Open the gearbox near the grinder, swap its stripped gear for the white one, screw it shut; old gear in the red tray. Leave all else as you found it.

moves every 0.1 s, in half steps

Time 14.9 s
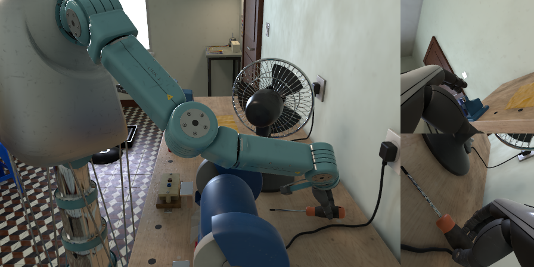C524 R579628418534594491524500597025t515527624i521567625m504567625e493561392 L413609580567567533456571445096t515512623i521394624m504394625e319572507

R491464504
R494478501
hold
hold
hold
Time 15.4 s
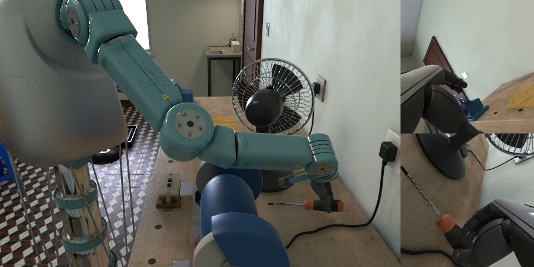C524 R578625418534594491524500597025t515527624i521567625m505567625e491561388 L413609580566567533456571445096t515512623i521394624m504394625e319572507

R500478502
R503456504502504500500
R509434506501510496500
R515418511503514493500
R520408516502514491500
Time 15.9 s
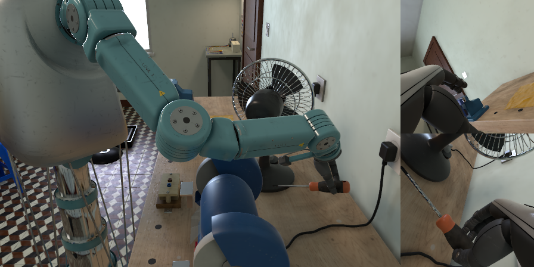C524 R581609420536593490532498595025t515527624i521567625m505567625e490557383 L413609580566567533456571445096t515512623i521394624m504394625e319572507

R522406520503512493500
R523404522505512493500
R523404524505512493500
R524406526505512493500
R522406526505512493500
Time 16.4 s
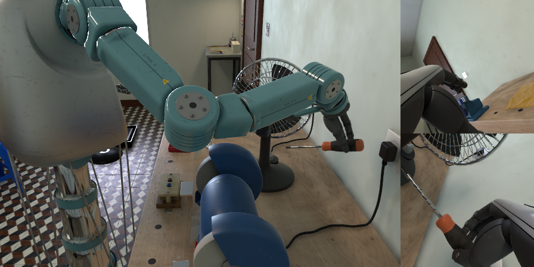C524 R586586425541590489541493591025t515527624i521567625m505567625e494551380 L413609580566567533456571445096t515512623i521394624m504394625e319572507

R520406529505512493500
R520406531504512491500
R517406531506512491500
R513406532508514490500
R511406534510514490500
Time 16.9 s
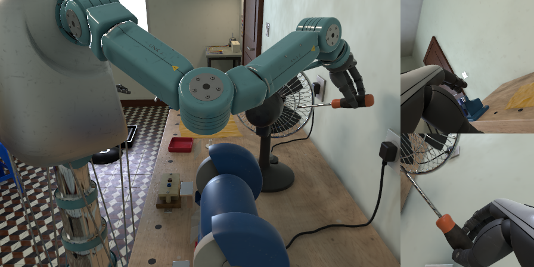C524 R592558434548587488552483584025t515527624i521567625m505567625e501543382 L413609580566567533456571445096t515512623i521394624m504394625e319572507

R510406537510514488500
R504408540510516488500
R500408541512516487500
R497412537514516487500 L500500500
R495422534512516489500
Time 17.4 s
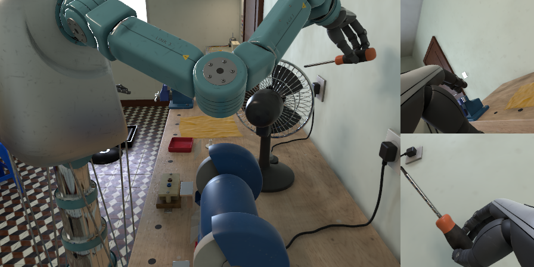C524 R593534444556582489561469573025t515527624i521567625m505567625e507538388 L413609580566567533456571445096t515512623i521394624m504394625e319572507

R493440528511512492500
R496456521507508494500
R498478511504504497500
hold
hold
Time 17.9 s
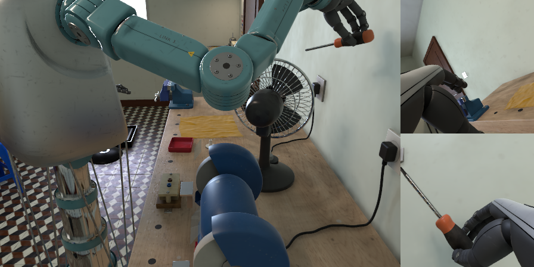C524 R592526448558581489564464568025t515527624i521567625m505567625e511536392 L413609580566567533456571445096t515512623i521394624m504394625e319572507

hold
R500498500
B502505499
B505513498
B510522496
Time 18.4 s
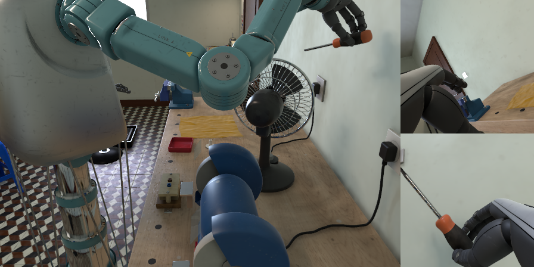C524 R592526449558581489564463568025t515527624i521567625m505567625e509536394 L413609582566567533456571445096t515512623i521394624m504394625e318572510

B514530494
B517537493
B519544492
B522550491
B525554490
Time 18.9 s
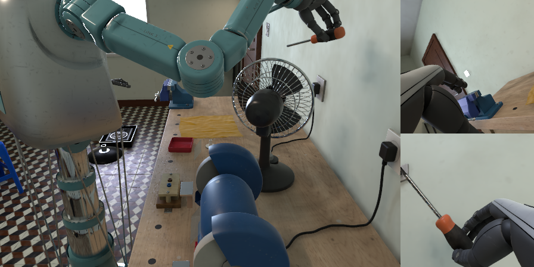C524 R582526469558581487566463566025t515527624i521567625m505567625e499536414 L407609607568567531454571447096t515512623i521394624m504394625e312572535

B526557489
B527559488
B527560488
B527560489
B527558489
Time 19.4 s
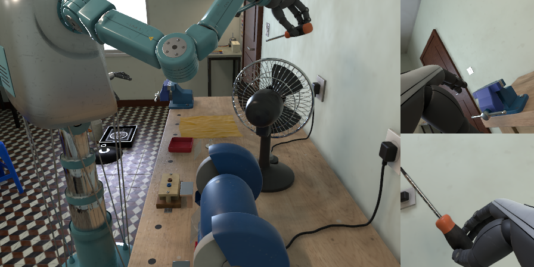C524 R570526496557581484569464563025t515527624i521567625m505567625e486536444 L402609642569567528452571449096t515512623i521394624m504394625e303572573

B525555490
B523551490
B521546491
B518540493
B514532494
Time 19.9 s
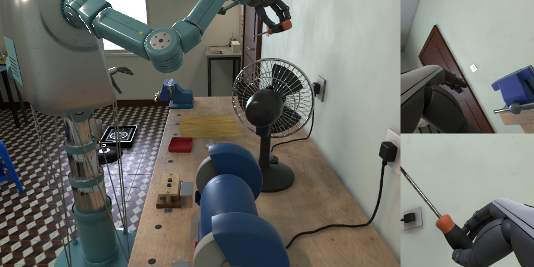C524 R562526518557581482571464561025t515527624i521567625m505567625e475536470 L399609670570567525450571450096t515512623i521394624m504394625e298572606

B511524495
B507516497
B503508499
hold
hold
